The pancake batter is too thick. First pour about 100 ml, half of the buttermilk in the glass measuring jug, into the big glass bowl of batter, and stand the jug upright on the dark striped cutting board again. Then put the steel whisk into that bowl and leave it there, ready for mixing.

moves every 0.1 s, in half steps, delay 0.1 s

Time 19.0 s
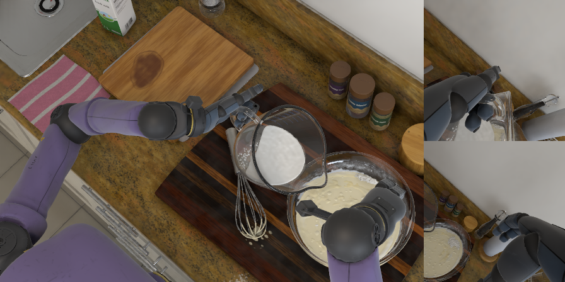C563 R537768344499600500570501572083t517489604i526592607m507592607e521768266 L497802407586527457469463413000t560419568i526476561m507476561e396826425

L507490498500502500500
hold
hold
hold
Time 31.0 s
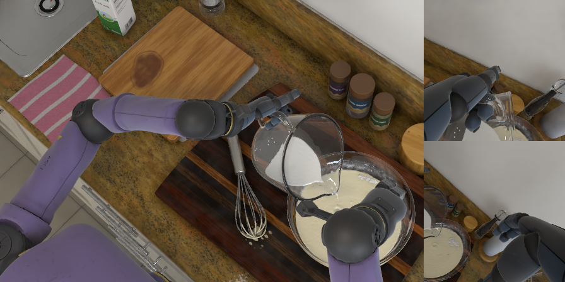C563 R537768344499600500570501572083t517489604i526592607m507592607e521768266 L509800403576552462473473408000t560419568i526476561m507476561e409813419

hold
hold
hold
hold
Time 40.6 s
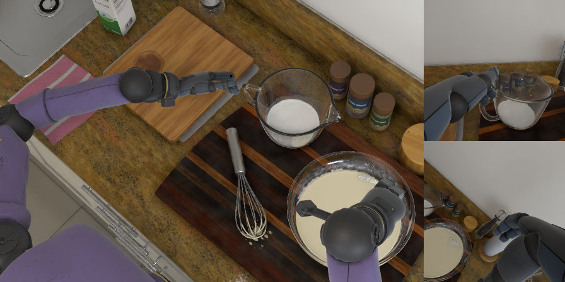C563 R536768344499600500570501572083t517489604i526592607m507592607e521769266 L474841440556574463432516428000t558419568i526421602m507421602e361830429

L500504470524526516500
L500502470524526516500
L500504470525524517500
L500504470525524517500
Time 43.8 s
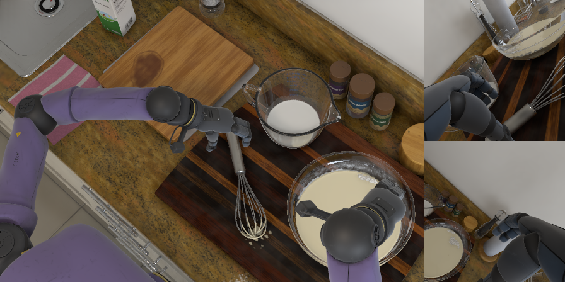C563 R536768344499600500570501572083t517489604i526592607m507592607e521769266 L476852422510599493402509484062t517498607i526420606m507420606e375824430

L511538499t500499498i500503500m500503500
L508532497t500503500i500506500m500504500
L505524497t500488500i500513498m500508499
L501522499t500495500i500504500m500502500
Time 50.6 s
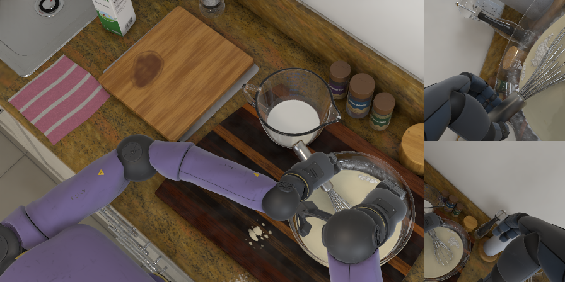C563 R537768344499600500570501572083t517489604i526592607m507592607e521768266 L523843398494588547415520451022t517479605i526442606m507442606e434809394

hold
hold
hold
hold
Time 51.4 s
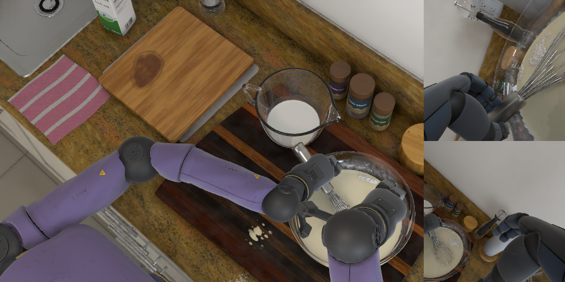C563 R537768344499600500570501572083t517489604i526592607m507592607e521768266 L522843398494588547415521451022t517479605i526442606m507442606e434809395

L494500500499500499500t500497500i500502500m500501500
L494504500496500496500t501500500i500499500m500500499
L496502502t500502500i500498500m500498500
Lt500504500i500496500m500496500
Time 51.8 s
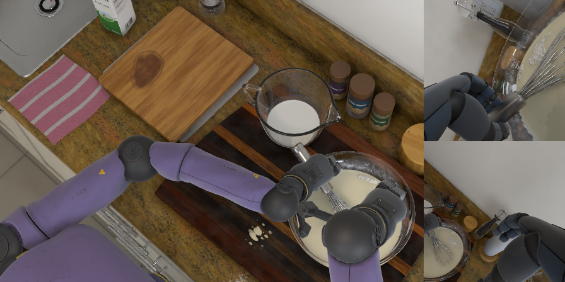C563 R537768344499600500570501572083t517489604i526592607m507592607e521768266 L522844398495589546416521450023t517480606i526441606m507441606e433809396

Lt500510500i500489500m500489500
L497494497t499510500i500489500
L498476490i500492500m500492500
L499456480501500501500t500503500
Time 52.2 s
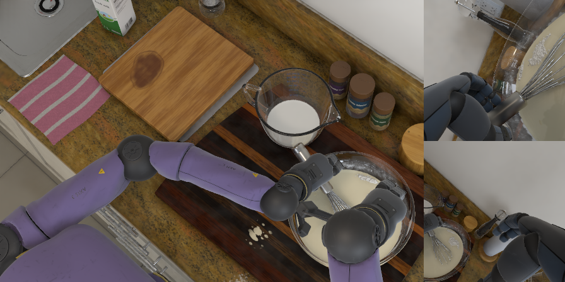C563 R537768344499600500570501572083t517489604i526592607m507592607e521768266 L522843398495589545416521450042t517489606i526431606m507431606e433809395

L497438473t500501500
L491428471501500501500
L472426475503500503500
L452426482
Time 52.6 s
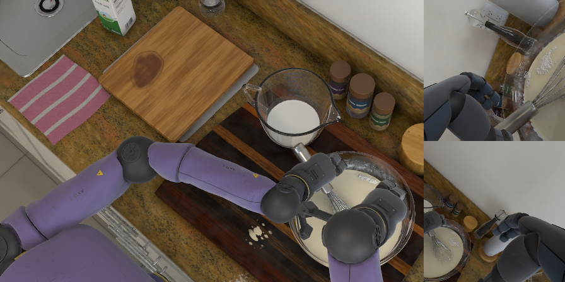C563 R537768344499600500570501572083t517489604i526592607m507592607e521768266 L521830392494588546415520451046t517491606i526429606m507429606e434801392

Re500500506 L433428489e461444529
L417432491e446434537
L412436494e447446536
L417440494
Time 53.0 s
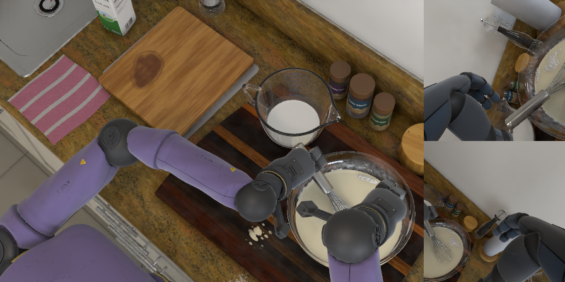C563 R537768344499600500570501572083t517489604i526592607m507592607e521768266 L507815390494588548415521451046t517491606i526429606m507429606e424789400

L433450494
L452462497e466472515
L472478499e479478506
hold
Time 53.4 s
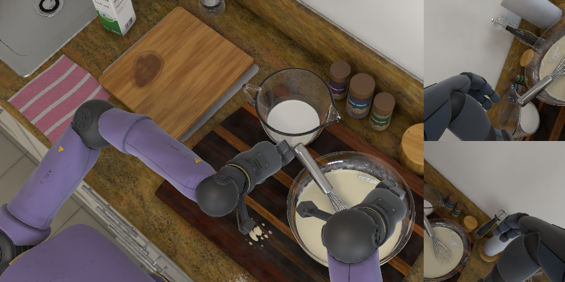C563 R537768344499600500570501572083t517489604i526592607m507592607e521768266 L494806389494588547415521451046t517491606i526429606m507429606e416783403

hold
hold
hold
hold
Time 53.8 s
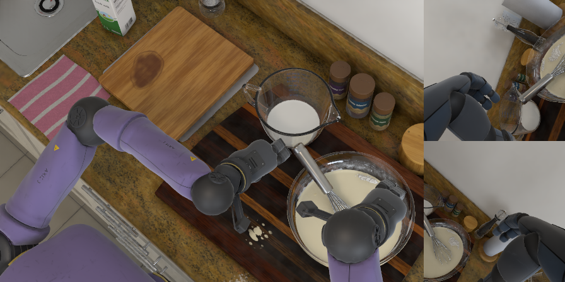C563 R537768344499600500570501572083t517489604i526592607m507592607e521768266 L494806389494588547415520451046t517491606i526429606m507429606e417783403

hold
hold
hold
hold
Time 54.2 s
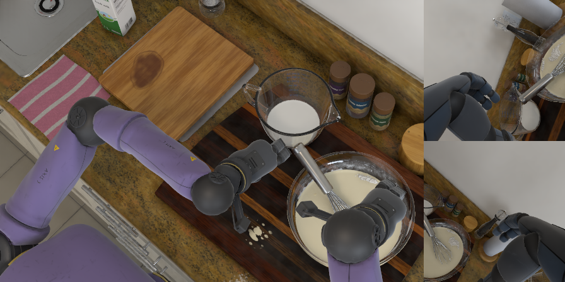C563 R537768344499600500570501572083t517489604i526592607m507592607e521768266 L494806389494588547415520451046t517491606i526429606m507429606e417783403

hold
hold
hold
hold
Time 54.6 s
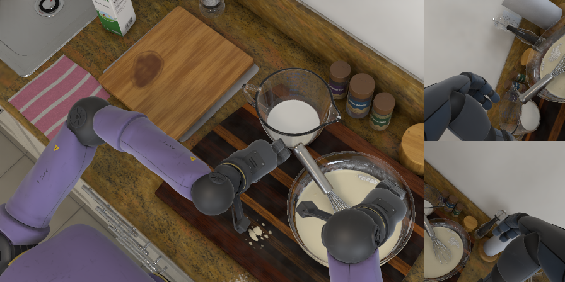C563 R537768344499600500570501572083t517489604i526592607m507592607e521768266 L494806389494588547415520451046t517491606i526429606m507429606e417783403

hold
hold
hold
hold
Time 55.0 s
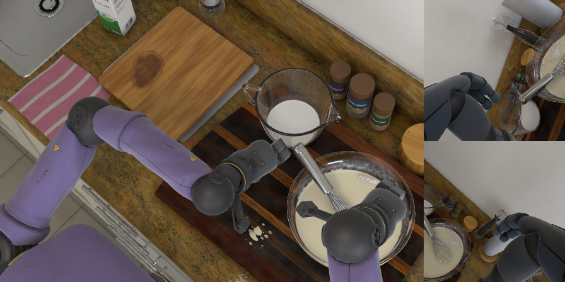C563 R537768344499600500570501572083t517489604i526592607m507592607e521768266 L494806389494588547415520451046t517491606i526429606m507429606e417783403

done
